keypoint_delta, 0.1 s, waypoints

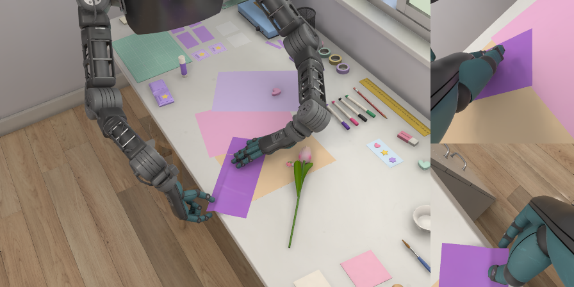R -145 1204 938, 81 52 27, -23 70 -67, 15, tips 15 26 125, 15 68 125, 6 43 74, -10 40 66. L 29 1243 1129, -16 99 -1, 98 16 12, 32, tips 55 -104 74, 27 -145 95, 5 -156 99, -17 -146 97. Base. Camera 1953, -8 71 70, 99 11 0

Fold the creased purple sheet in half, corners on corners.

R499500500500498503498504496t500501500i499499500m500500500r500500500 L499501500497500501506502502t500500500i500500500m499505506r500500501 B500500500
